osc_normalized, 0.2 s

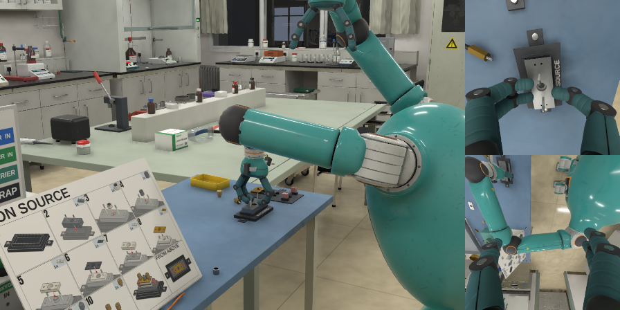R 283 64 507, -3 26 -97, -99 -14 -1, 126, tips 0 -75 146, 12 74 147, -12 74 147. L 509 -3 32, 0 0 -100, -98 18 0, 24, tips 0 21 129, 12 -20 130, -12 -20 131. Base. Camera -202 1351 567, 49 -84 -24, -87 -50 -1

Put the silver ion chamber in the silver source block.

[0.000, 0.000, 0.000, 0.000, 0.000, 0.000, -1.00, 0.000, 0.000, 0.000, 0.000, 0.000, 0.000, 0.000, 0.000, 0.000, -0.001, 0.000, 0.127, 0.000, 0.003, 0.055, 0.61, 0.000, 0.000, 0.000, 0.000, 0.000, 0.000, 0.000, 0.000, 0.000, 0.000, 0.000, 0.000]
